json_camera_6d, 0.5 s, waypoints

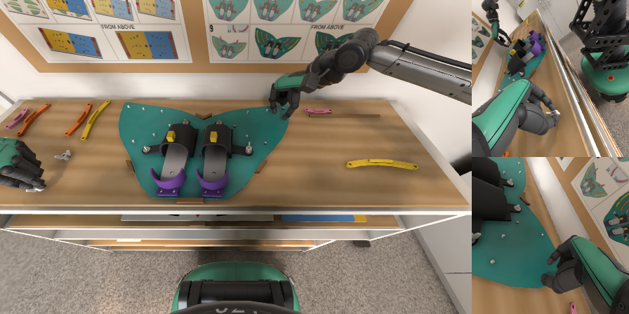R 128 -128 500, 0 57 82, -69 -59 42, 10, tips 15 29 125, 15 65 126, 6 44 74, -10 41 66, -21 39 60. L -440 61 377, 0 57 82, -99 11 -8, 2, tips 15 -34 124, 16 -57 125, 7 -44 66, -10 -41 58, -21 -40 53. Base. Head 0 43. Camera 386, 0 -57 -82
{"right": {"position": [0.128, -0.128, 0.500], "rotation": [-0.722, 0.570, -0.392, -0.692, -0.591, 0.415], "gripper": 0.010, "thumb": [0.015, 0.029, 0.125], "index": [0.015, 0.065, 0.126], "middle": [0.006, 0.044, 0.074], "ring": [-0.010, 0.041, 0.066], "little": [-0.021, 0.039, 0.060]}, "left": {"position": [-0.440, 0.061, 0.377], "rotation": [0.133, 0.812, -0.568, -0.991, 0.109, -0.077], "gripper": 0.002, "thumb": [0.015, -0.034, 0.124], "index": [0.016, -0.057, 0.125], "middle": [0.007, -0.044, 0.066], "ring": [-0.010, -0.041, 0.058], "little": [-0.021, -0.040, 0.053]}, "base": [0.000, 0.000, 0.000], "head": [0.000, 0.748]}

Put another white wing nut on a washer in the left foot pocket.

{"right": {"position": [0.128, -0.127, 0.500], "rotation": [-0.724, 0.568, -0.391, -0.690, -0.592, 0.417], "gripper": 0.010, "thumb": [0.015, 0.028, 0.125], "index": [0.015, 0.064, 0.126], "middle": [0.006, 0.044, 0.074], "ring": [-0.010, 0.041, 0.066], "little": [-0.021, 0.039, 0.059]}, "left": {"position": [-0.370, 0.006, 0.367], "rotation": [0.133, 0.813, -0.567, -0.991, 0.109, -0.077], "gripper": 0.000, "thumb": [0.016, -0.046, 0.120], "index": [0.018, -0.046, 0.121], "middle": [0.007, -0.044, 0.064], "ring": [-0.010, -0.041, 0.057], "little": [-0.021, -0.041, 0.051]}, "base": [0.000, 0.000, 0.000], "head": [-0.006, 0.731]}
